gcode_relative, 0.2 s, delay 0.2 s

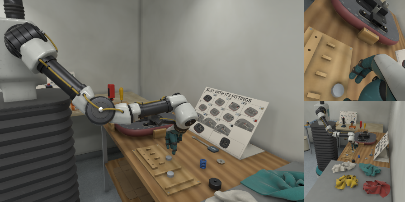R 505 -378 39, -1 -1 -100, 38 92 -1, 38, tips 15 21 125, 24 73 125, 6 73 126, -10 41 66, -22 39 60. Base. Camera -23 -971 473, 55 79 -26, 82 -57 2

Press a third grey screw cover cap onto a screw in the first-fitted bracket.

G91 G1 X-2.4 Y1.4 Z-14.3 A0.4 B-0.1 C0.5 S37.6
